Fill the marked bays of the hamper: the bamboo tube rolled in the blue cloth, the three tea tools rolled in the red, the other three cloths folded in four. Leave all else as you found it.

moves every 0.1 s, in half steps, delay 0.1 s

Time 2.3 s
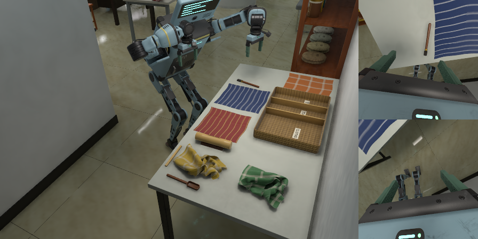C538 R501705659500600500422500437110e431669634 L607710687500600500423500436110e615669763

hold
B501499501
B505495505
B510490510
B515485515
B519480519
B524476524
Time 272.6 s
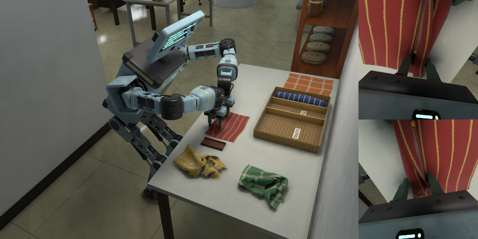C538 R533759564499600500589501454047e481685511 L548759591499600500411499546036e562688665

hold
L507502497499500498497
hold
R507504495499500498507
hold
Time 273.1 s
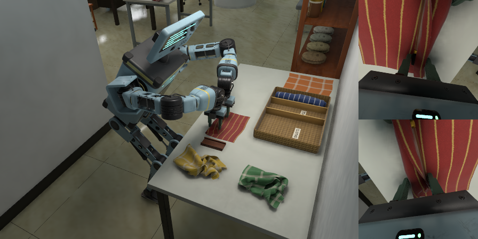C538 R533759565499600500589501454047e481685511 L548759591499600500411499546036e562688665

hold
hold
R507502497
hold
hold
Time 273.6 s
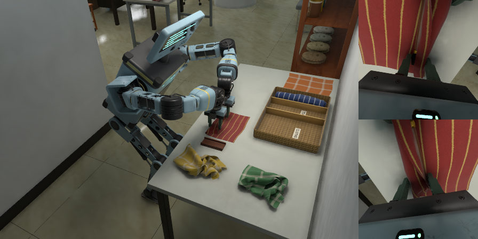C538 R533759564499600500589501454047e481685511 L548759591499600500411499546036e562688665

hold
hold
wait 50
R505496496503502503500 L504496499502500506500
R505490496506502510500 L504490499507502512500
R506490498508500516500 L504486499509502518500e499498487
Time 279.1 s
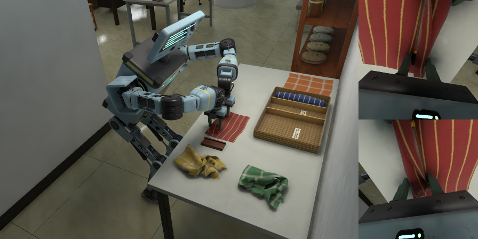C538 R534758564497600502589504454047e482685511 L548758591497600502411496546036e562689665

R502490499511500522507 L500488500511500522500
R500488500513500523500 L499488498511500522500
R502488499513500523500 L500490500511500524500
R503490501513500523500e517512515 L500490500512500525500
R503492501514500525500e518510519 L500492500512502525500
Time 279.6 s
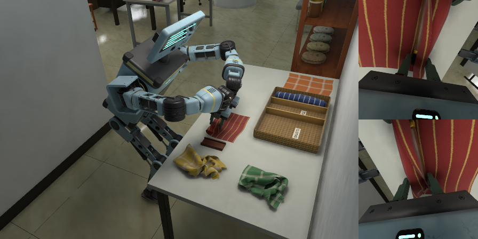C538 R534755564477597512586526456046e485689514 L549755591477597512414474544036e561691660

R500492500515500527500e518516519 L499492498513502527500
R500492500515500527500 L499492498513500527500
R503494501515500527500 L500494500515500527500
R503492501515500527500 L500494500515500527500
R503494501515502527500 L500494500513500529500
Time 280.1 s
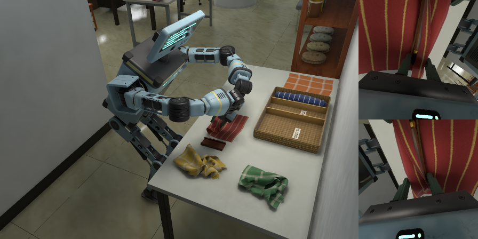C538 R534753564454586524576551461046e491694520 L549753591455586524424449539036e559697652

R502496499515502528500 L499496498513500529500
R502498499515500528500 L499496498514502531500
R501498502513500527500 L500496500513502529500
R501498502509500518500 L500498500509500518500
hold
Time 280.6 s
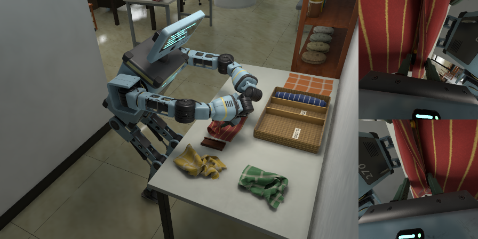C538 R535752564435568534560574469046e496702528 L549752590435568534440426531036e555704642

hold
hold
hold
L500496500498500501518
L499492498497500499522
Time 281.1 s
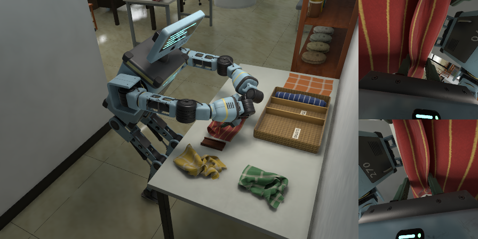C538 R535752564434567534559574469046e496702528 L549752590434567534440426531036e555704642

R500500500500500500507 L505486496495500493500
L514482492492500486507
R500500500500500500507 L517480493489500478500e509462518
L513482495487500471500e512450532
L507482497483500468500
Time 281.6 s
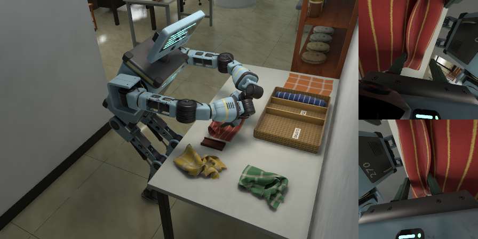C538 R535752564434567535559574469044e496703528 L552748589443577530432436535061e557696646

L506482498483500468503
L504484499483500468500
L502484499483500468500
L498486501483500468500
L494488502483500468500
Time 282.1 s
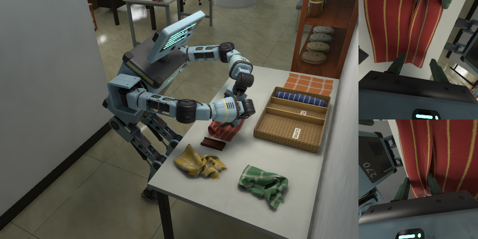C538 R535752564434567535559574469044e496703528 L553743589469594516417465543064e560686657

L493490503483500468500e501464536
L493492503483500468503e499464537
L493496505484500470500e498470529
L493500505484500470500e498474527
L493504505483500468500e496476523
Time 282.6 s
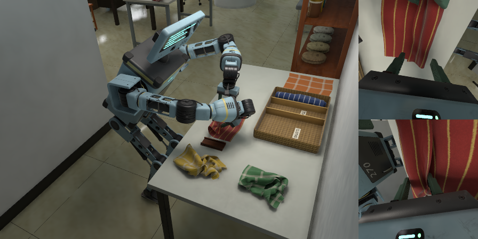C538 R535752564434567535559574469044e496703528 L551741590498600501411498546067e560678666

L491504504483500468497
L493506503483500468500
L494510502483500468500
L496514501483500468500
L498516501483500468497
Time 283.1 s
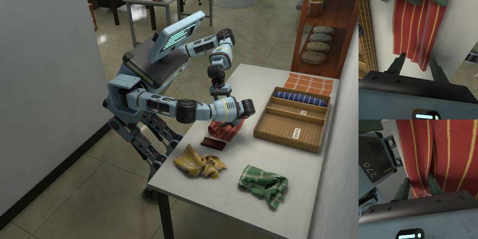C538 R535752564434567535559574469044e496703528 L549743590528595485416532544064e559673670

L502518499485500467500e497494486
L504518499486500469497e497498482
L507518495484500470500e498504477
L510520494484500470497e501514476
L518524491486500475500e501518476
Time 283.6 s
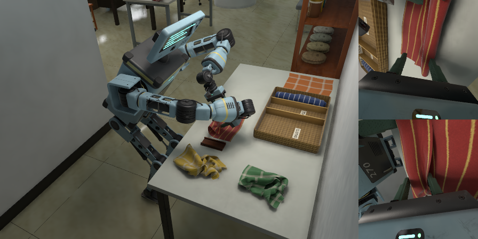C538 R535752564434567534559574468045e496703528 L550748590554580472429561537055e558674665

L524526489490500480497
R499498503502498499507 L518518491
R499496503504498500507 L509510495499500496500
L506504498499500498500
R497498503504496500507
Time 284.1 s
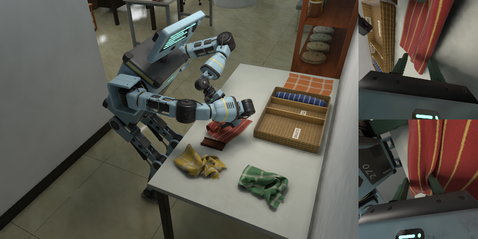C538 R535752563435568534559574467050e496702528 L553752588562571467437571533052e559677662

hold
R499498503 L502504499500500500497
hold
hold
R501498502502498499507
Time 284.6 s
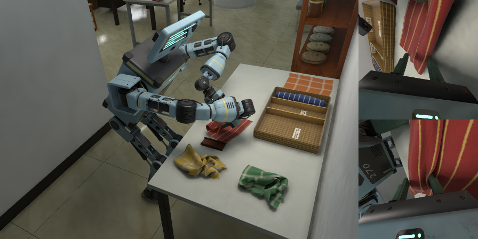C538 R535752564434567534559574469046e496703528 L553752588563571467438571533049e559677662

R500500500500500500507
R500500500500500500507
R500500500500500500507
R500500500500500500507
R500500500500500500507
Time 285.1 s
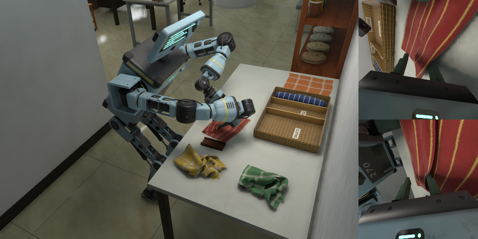C538 R535752564434567534560574469038e496703528 L553752588563571467438571533049e559677662

R500500500500500500507
R500500500500500500507
R500500500500500500507
R500500500500500500507
R500500500500500500507
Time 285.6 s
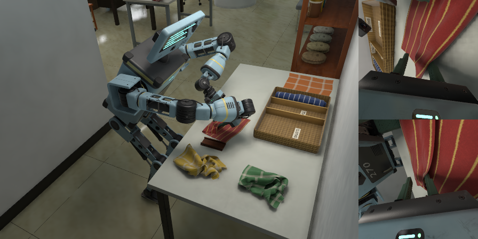C538 R535752564434567534560574469031e496703528 L553752588563571467438571533049e559677662

R500500500500500500507
R500500500500500500507
R500500500500500500507
R500500500500500500507
R500500500500500500507
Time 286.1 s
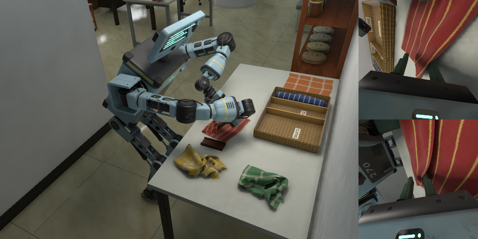C538 R535752564434567534560574469023e496703528 L553752588563571467438571533049e559677662

R500500500500500500507
R500500500500500500507
R500500500500500500507
R500500500500500500507
R500500500500500500507
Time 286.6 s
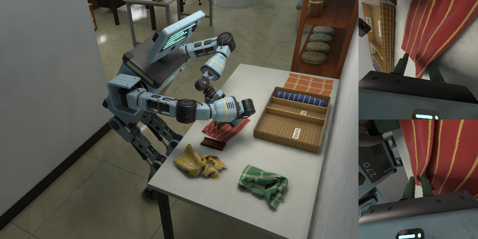C538 R535752564434567534560574469016e496703528 L553752588563571467438571533049e559677662

R500500500500500500507
R500500500500500500507
R500500500500500500507
R500500500500500500507
R500500500500500500507
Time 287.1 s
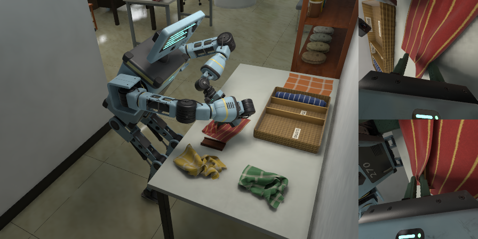C538 R535752564434567534560574469008e496703528 L553752588563571467438571533049e559677662

R500500500500500500507
R500500500500500500507
R500500500500500500507
R500500500500500500507
R500500500500500500507 L496496501
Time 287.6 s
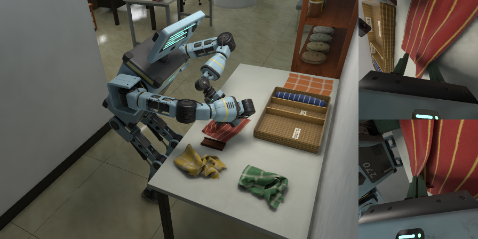C538 R535752564434567534560574469002e496703528 L553752588563571467438571533049e559677662

L491492505
R500500500500500500507 L490486506501500504500
L490484506505500507500
L490482506508500514500
L491478505510500520500
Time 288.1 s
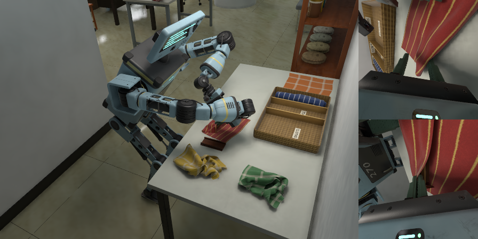C538 R535752564434567534560574469002e496703528 L551749589560574468435568535049e558674664

L496474506511500522500
L500470504511500522500
L506468500511500522500
L514470497513500523497
L521476494513500523500
